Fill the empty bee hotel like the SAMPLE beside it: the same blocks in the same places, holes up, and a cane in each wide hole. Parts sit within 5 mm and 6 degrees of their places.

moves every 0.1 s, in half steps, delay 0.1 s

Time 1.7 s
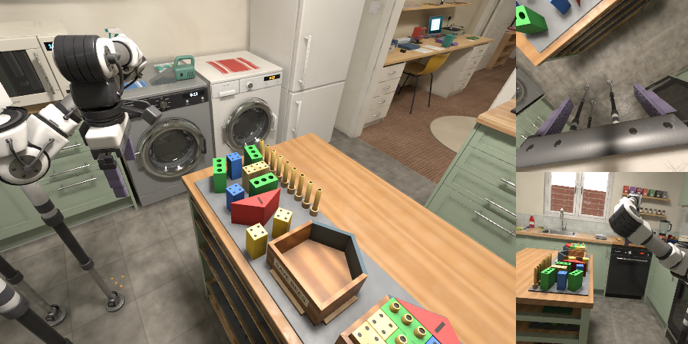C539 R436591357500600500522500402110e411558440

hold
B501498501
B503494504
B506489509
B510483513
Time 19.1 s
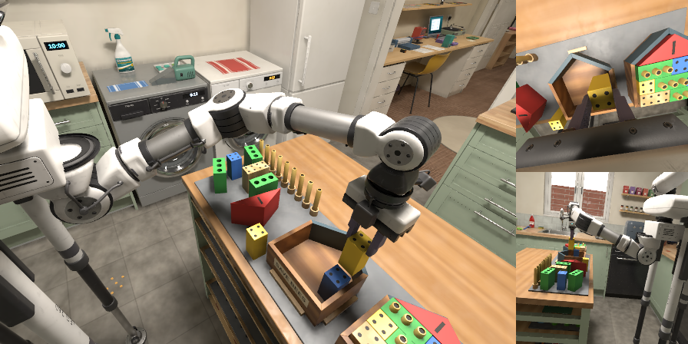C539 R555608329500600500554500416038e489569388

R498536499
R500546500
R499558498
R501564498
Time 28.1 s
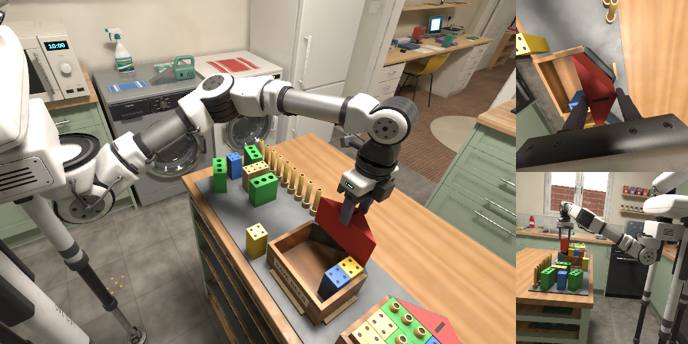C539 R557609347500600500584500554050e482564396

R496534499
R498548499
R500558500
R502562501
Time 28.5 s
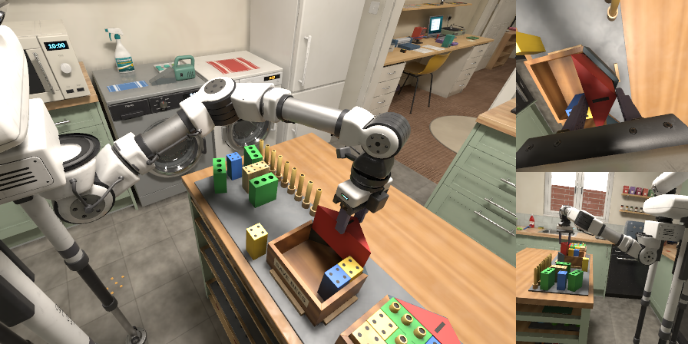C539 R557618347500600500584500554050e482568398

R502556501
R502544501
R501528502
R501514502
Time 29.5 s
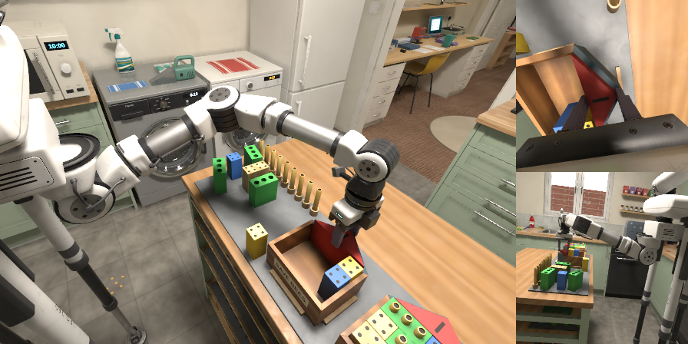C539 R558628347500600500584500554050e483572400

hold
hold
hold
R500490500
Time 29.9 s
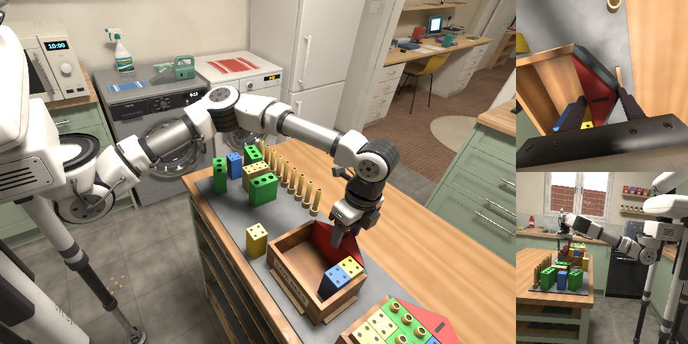C539 R558628347500600500584500554058e483572400

R500474500
R494460508
R484458524500502500500
R470470551500504500500
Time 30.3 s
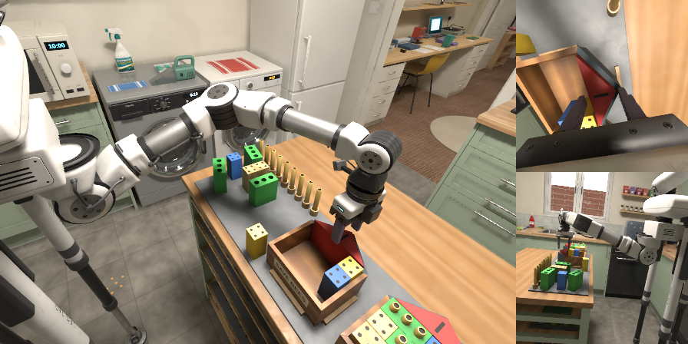C539 R556621349500600500584500554058e481569401

R454486577500506500500
R444496597500506500500
R438498605500506500500
R436498605500506500500
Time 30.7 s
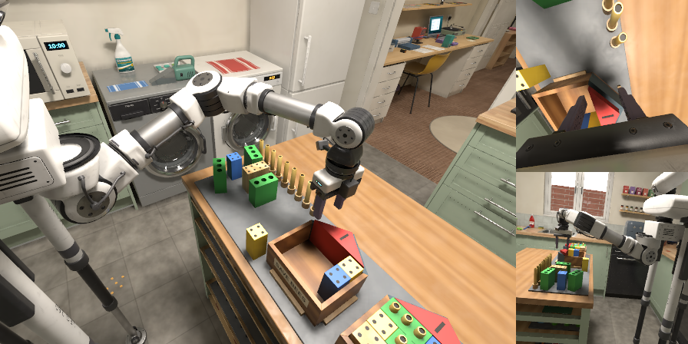C539 R546620367501600500587499550058e468567415

R434500608501506502500
R434502608501506502500
R434500608501506502500
R436500607500506500500
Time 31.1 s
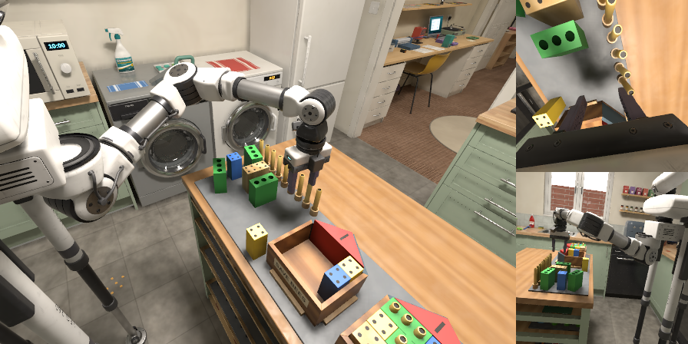C539 R532620388501600500589499546058e450568428

R436500607500506500500
R434500608498506501500
R434500608501506502500
R434500608501506502500
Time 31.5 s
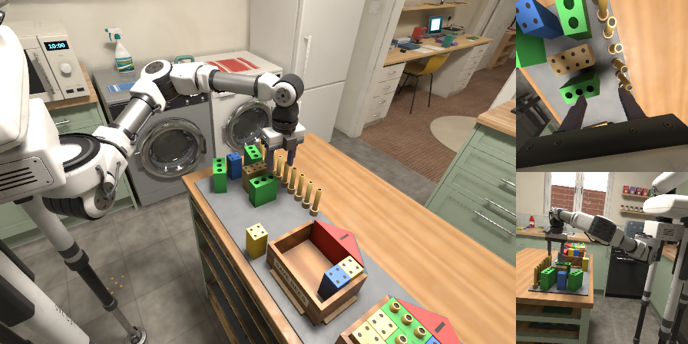C539 R519620410501600500591500542058e431570436

R436500605500506500500
R440500600500506500500
R446500590500506500500
R458504569
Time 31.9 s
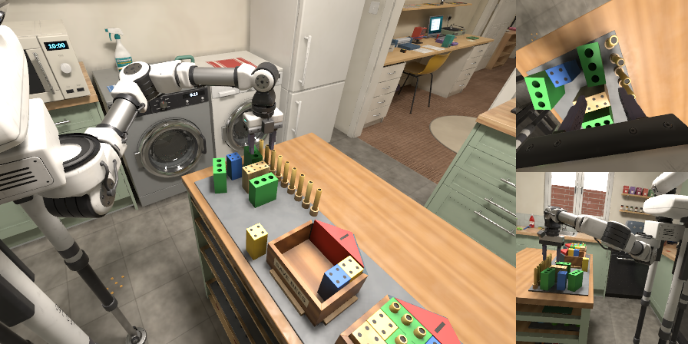C539 R506620430501600500592499538058e416573439

R474514545501502502500
R488524522
R497526509
R498522501
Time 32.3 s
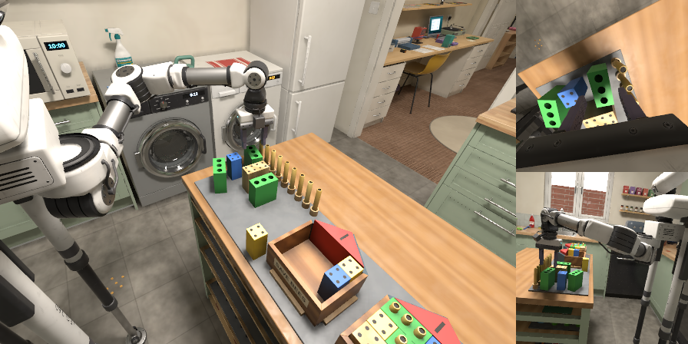C539 R502623437500600500593500537058e412575440

R500516500
R500510500
hold
hold
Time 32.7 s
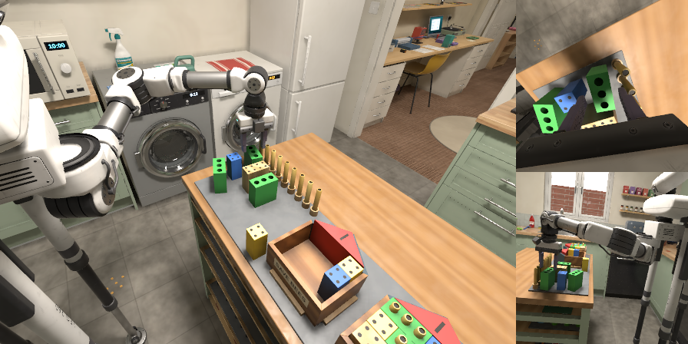C539 R502626437500600500593500538058e412576440

hold
R499508498
R499518498
R499526498
R500526500
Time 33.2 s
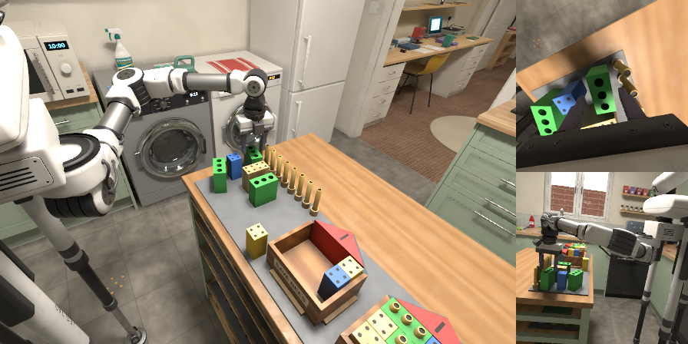C539 R502629436500600500593500537058e412578441

R500518500
hold
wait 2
R500498500499500498471
hold
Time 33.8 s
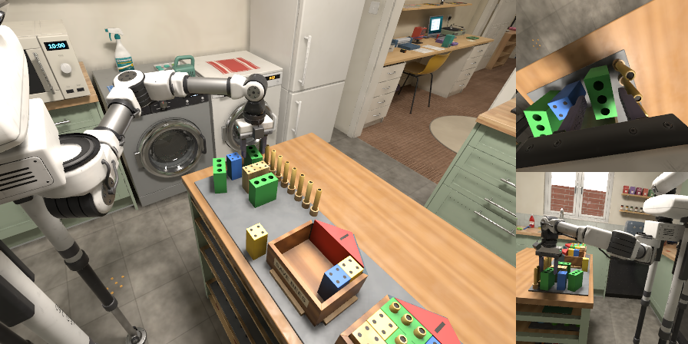C539 R502631436500600500593500538058e412579441

R500500500
hold
hold
hold
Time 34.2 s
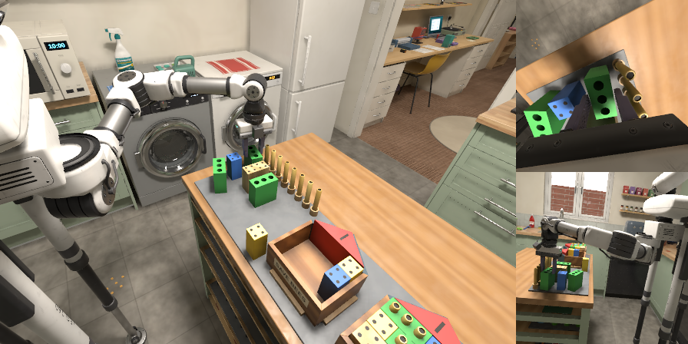C539 R502631436501600500593500538039e411579441

hold
hold
R500490500
R500470500
R500438500
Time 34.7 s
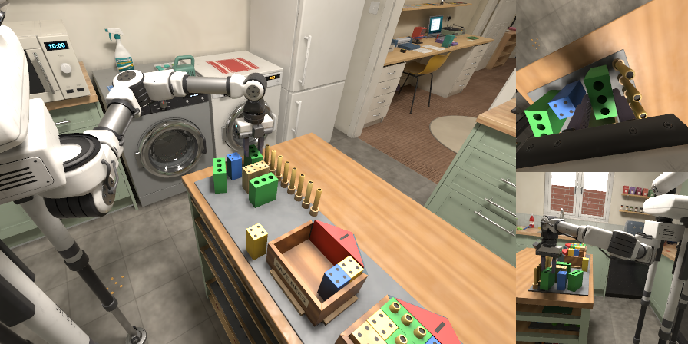C539 R502629436501600500593500538039e411578441

R500406500
R503392495
R505398488
R511424467501500502500
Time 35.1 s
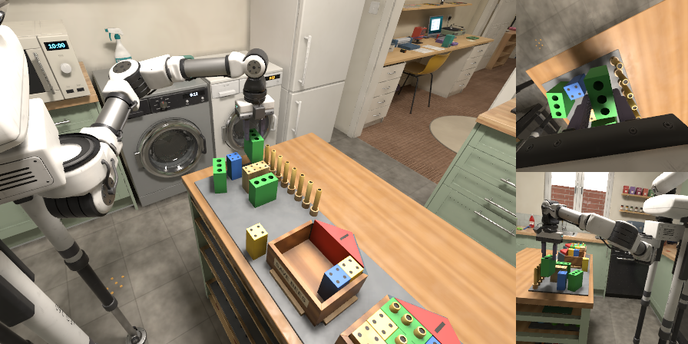C539 R503609435501600500593499538039e413569438

R521452439501498502500
R533476409500494500500
R540490390500494500500
R541498379500494500500
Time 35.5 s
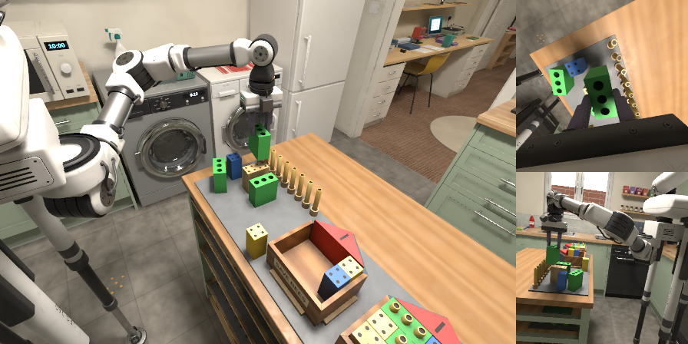C539 R509602419500600500592500540039e421563435

R542500378500494500500e567486480
R542500378500494500500e578502482
R542500378500494500500e583502477
R542500378500494500500
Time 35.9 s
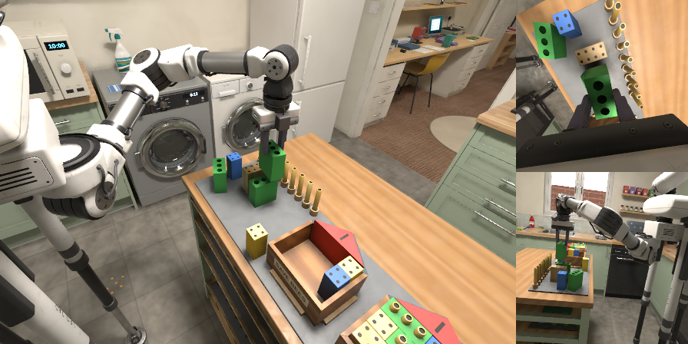C539 R518602394500600501590500544039e436562431

R542500378499492498500e588506465
R544498378499492498500e594512459
R544500378498494501500e591502447
R542500378498494501500e583486437
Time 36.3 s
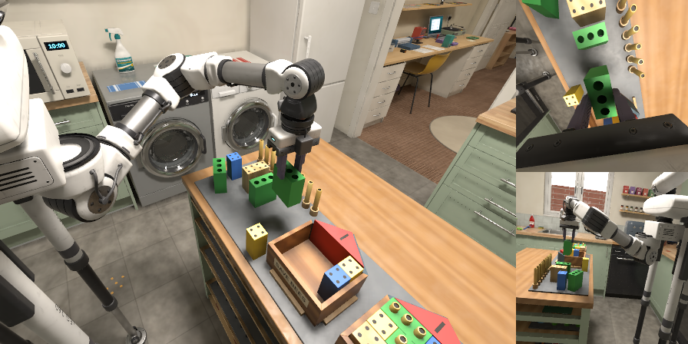C539 R527603370500600500587500549039e455562422

R542498378499494498500e582490431
R541498381499494498500e585512430
R541502387500494500500e582518427
R534502406e564510435
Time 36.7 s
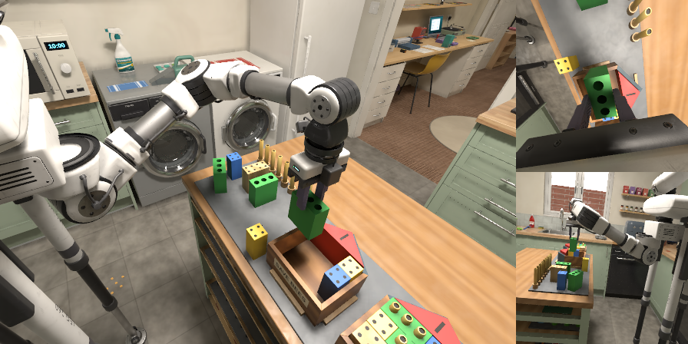C539 R535602345500600500585500552039e472563408

R523500432499496498500
R513504459499498498500
R505514484
R501518498
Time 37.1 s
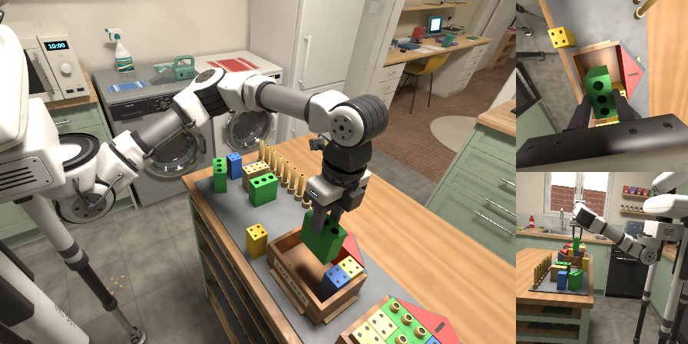C539 R539604335500600500584500554039e478563401

R501516502
R500508500
hold
hold
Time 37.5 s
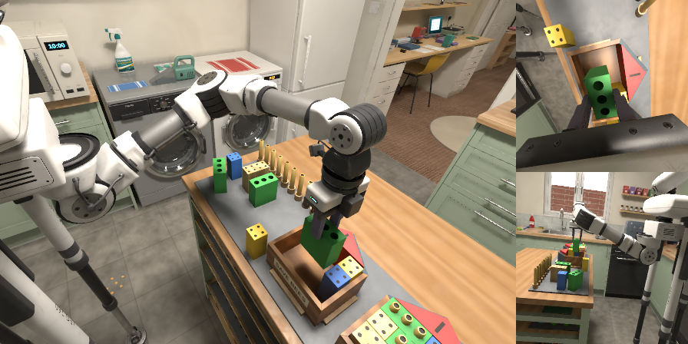C539 R539606336500600500584500554039e478564401

hold
R500510500500498500500
R499520498
R499526498
R501524498
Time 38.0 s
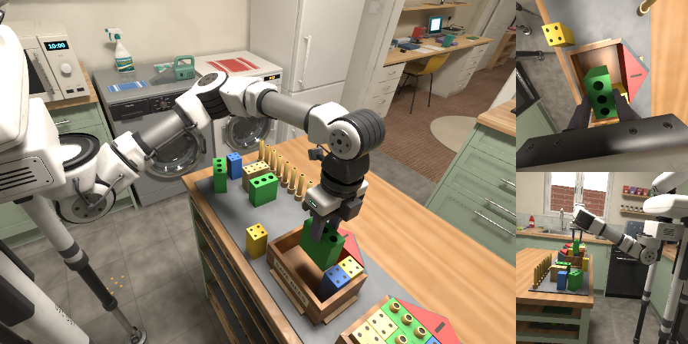C539 R539609335500600500584500554039e479565402

R502534499
R500546500
R500560500
R499564498
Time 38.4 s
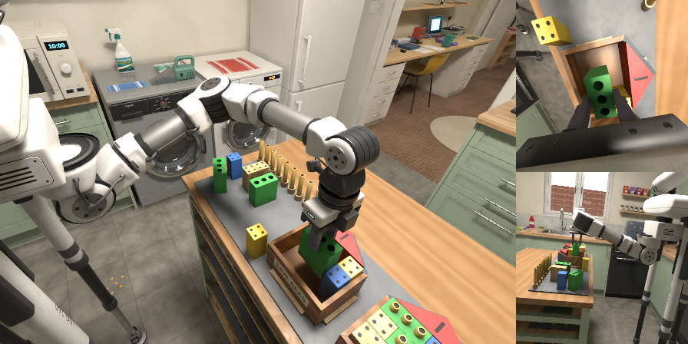C539 R539618335500600500584500554039e480569403

R499558498
R500544500
R500526500
R500514500
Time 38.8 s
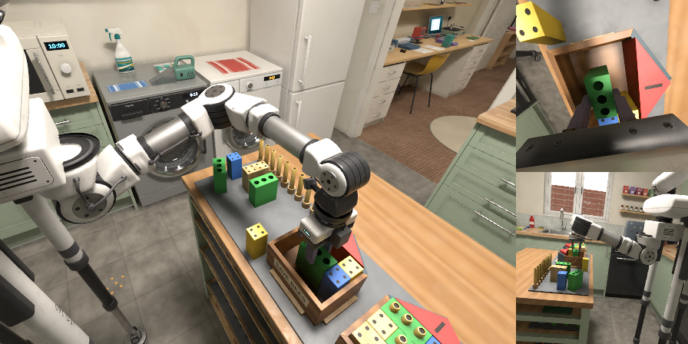C539 R539628335500600500584500554039e481573404

hold
hold
R500502500500500500512
hold
hold
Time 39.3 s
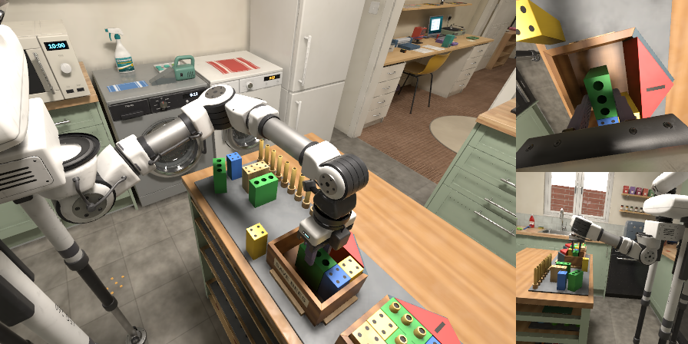C539 R539628335501600500584500555039e480574405

hold
R500498500
R500482500
R498466501
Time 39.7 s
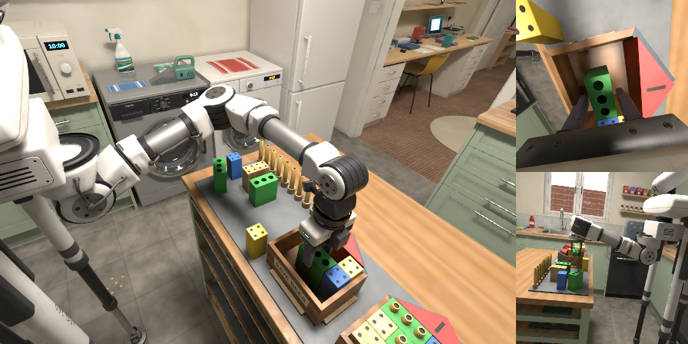C539 R539628335500600500584500554051e480573404

R487464506
R470474518
R439486533500502500500
R411494546
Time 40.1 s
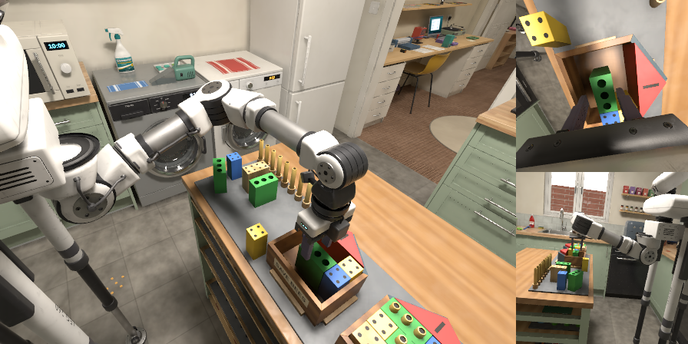C539 R535622337501600500584499554051e476570409

R393498555500502500500
R390500557501502502500
R402500551501502502500
R424500540501502502500
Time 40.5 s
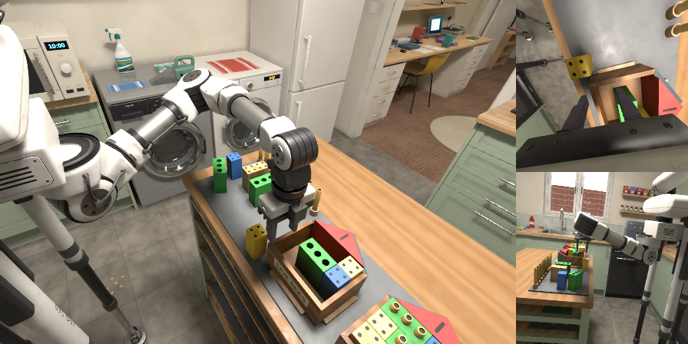C539 R514622347501600500585499553051e459569423

R451502525
R474506512
R493512504
R498520501
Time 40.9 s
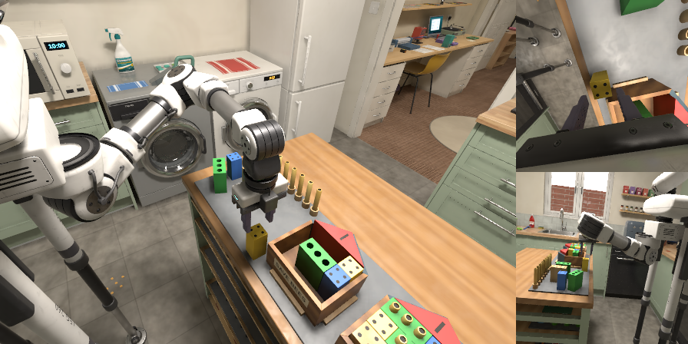C539 R505622352500600500585499552051e454569427

R500518500
R500514500
hold
hold
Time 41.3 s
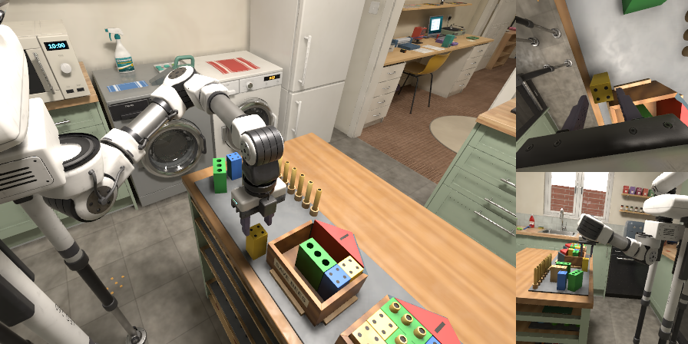C539 R505626352500600500585500552051e454570427

hold
R500510500
R499518498
R499526498
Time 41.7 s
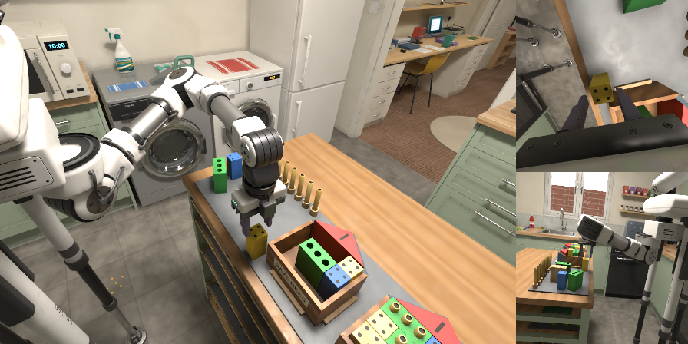C539 R505627352500600500585500552051e454571427

R500526500
R500516500
R500506500
hold
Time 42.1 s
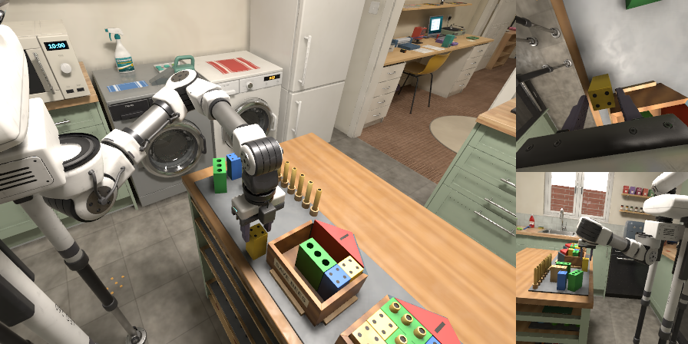C539 R505631352500600500585500552051e455573427

hold
R500500500500500500478
hold
hold
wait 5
